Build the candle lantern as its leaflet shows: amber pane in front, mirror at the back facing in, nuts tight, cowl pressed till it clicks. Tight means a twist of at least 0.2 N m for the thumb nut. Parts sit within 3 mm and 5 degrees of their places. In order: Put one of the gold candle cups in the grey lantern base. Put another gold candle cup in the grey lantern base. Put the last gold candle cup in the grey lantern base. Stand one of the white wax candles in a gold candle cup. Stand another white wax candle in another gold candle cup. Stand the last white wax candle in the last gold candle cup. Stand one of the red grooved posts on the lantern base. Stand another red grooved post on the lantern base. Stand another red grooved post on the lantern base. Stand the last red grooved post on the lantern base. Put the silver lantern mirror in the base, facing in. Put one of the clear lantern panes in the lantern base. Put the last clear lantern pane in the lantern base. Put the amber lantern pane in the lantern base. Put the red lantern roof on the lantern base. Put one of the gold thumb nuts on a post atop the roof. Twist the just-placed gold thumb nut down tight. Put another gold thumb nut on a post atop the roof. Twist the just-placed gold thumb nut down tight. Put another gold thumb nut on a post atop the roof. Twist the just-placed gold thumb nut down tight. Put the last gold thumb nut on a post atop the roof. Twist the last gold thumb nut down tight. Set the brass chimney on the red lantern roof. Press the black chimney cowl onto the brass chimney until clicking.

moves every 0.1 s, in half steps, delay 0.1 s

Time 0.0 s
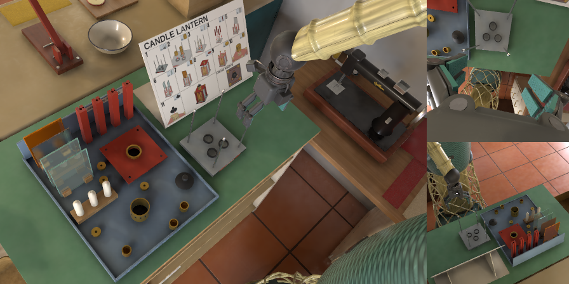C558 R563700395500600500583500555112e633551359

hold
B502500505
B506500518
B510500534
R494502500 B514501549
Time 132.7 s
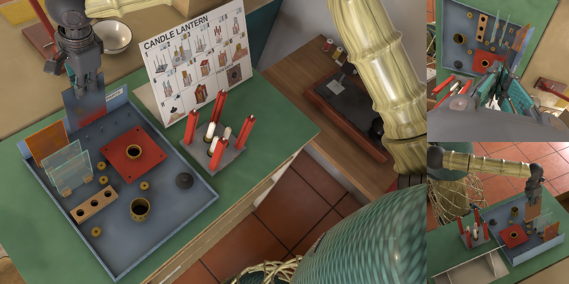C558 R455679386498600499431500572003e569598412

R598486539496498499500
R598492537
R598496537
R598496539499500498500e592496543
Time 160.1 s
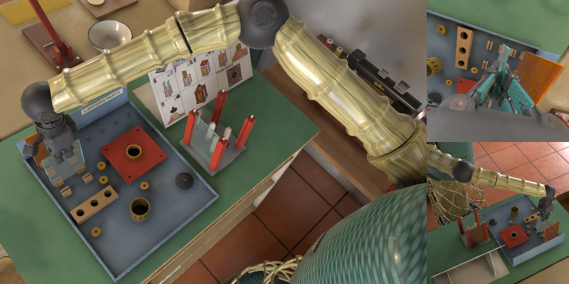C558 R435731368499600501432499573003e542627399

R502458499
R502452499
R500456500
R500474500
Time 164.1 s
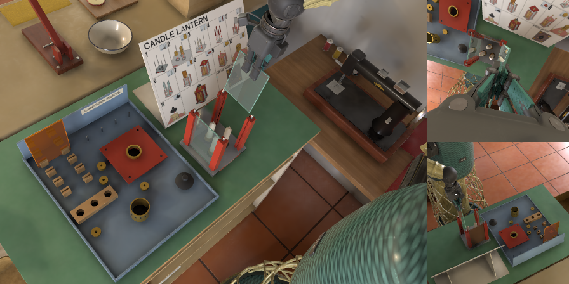C558 R553680415494600503571503570003e666573421

hold
hold
hold
R501506496500500498500
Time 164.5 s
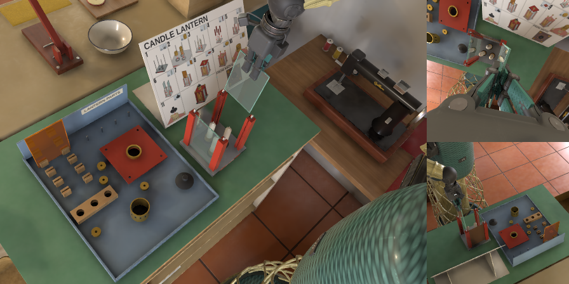C558 R553681415494600503571503570003e666573421

R501514496499500496500
R499516498
R498512500
R500506498
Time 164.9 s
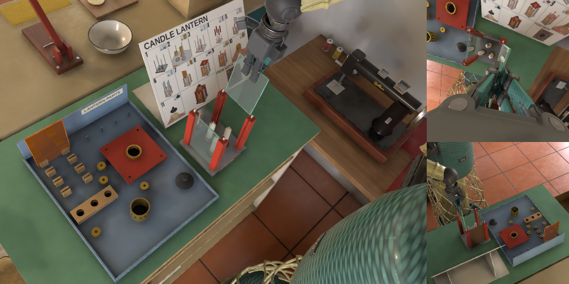C558 R553683414496600502571501570003e664573421

hold
hold
hold
R500500500
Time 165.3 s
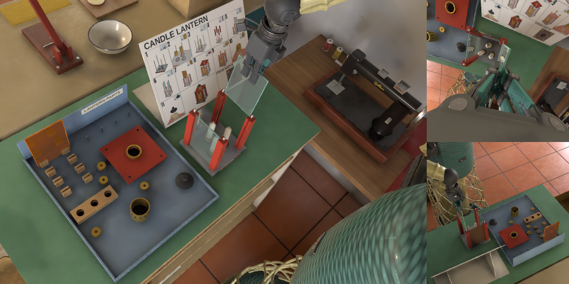C558 R553684414496600502571502570003e664573421

hold
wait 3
R500500498502500500500
R500504500
R500504500
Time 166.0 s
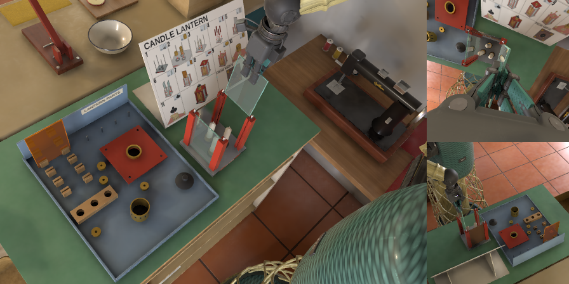C558 R553685414496600503571501570003e664573421

R500504498
R501504496
R503504495
R501506496
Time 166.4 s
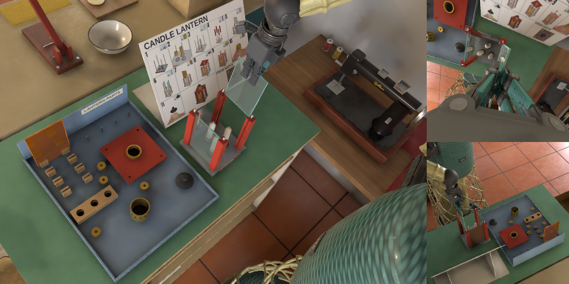C558 R554686414496600503571501570003e663573421

R500506498
R500506500e500506506
R500504500
hold
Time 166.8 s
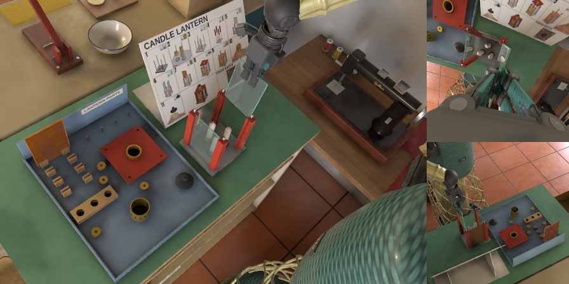C558 R554687414495600503571501570003e663574422

hold
hold
R498504500
R496512501497500497500
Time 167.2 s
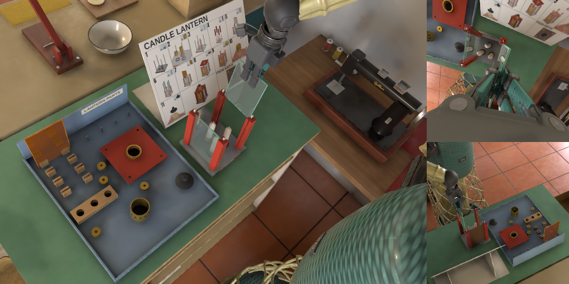C558 R554688414495600503571501570003e662574422

R493516504495500497500
R492518506495500495500
R495522503
R496528501498500500500
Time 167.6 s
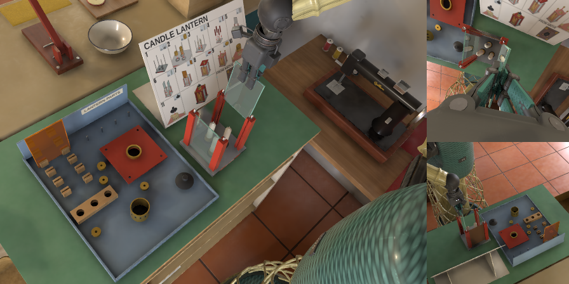C558 R553691415498600500571501570003e659575424

R498540500
R500558500
R500570500500500500500
R498574500
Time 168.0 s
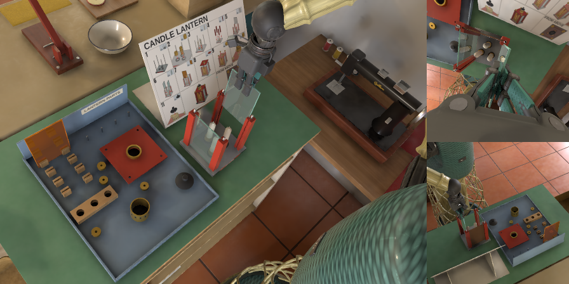C558 R552701415499600499571502570003e653576426

R498574500
R500574498
R500566500
R500554500
